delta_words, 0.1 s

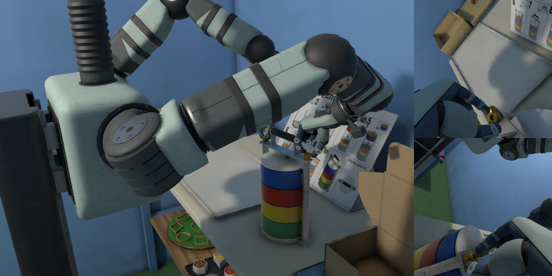R 211 400 903, -13 97 20, -90 -20 40, 9, tips 13 24 104, 13 54 105, 5 37 62, -8 34 56. L 127 400 1026, 12 97 -20, 44 -24 -87, 8, tips 13 -25 104, 13 -54 105, 6 -36 63, -8 -34 56. Base. Camera 654, -2 36 93, 100 6 0

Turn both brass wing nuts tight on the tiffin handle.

R right 1 down 1 tipnear 3 cw 21 tipleft 5 close 1t500500500i500500501m500500500r500500500 L right 1 down 2 away 1 tipaway 3 cw 21 tipright 5t500500500i500500500m500500500r500500500 B500500500
